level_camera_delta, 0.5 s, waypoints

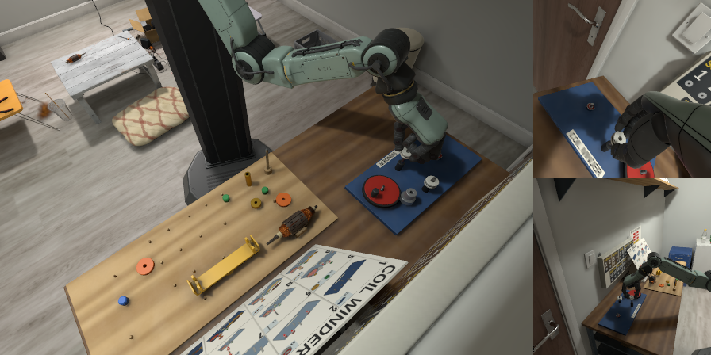R 321 577 442, 0 100 0, 81 0 -59, 21, tips 20 35 149, 31 76 149, 8 76 150, -14 51 67. Base. Camera 673, -4 84 54, 100 5 0

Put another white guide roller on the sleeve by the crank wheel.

R501507500499500499486t501512497i499495498m500494498r500500500 B500500500
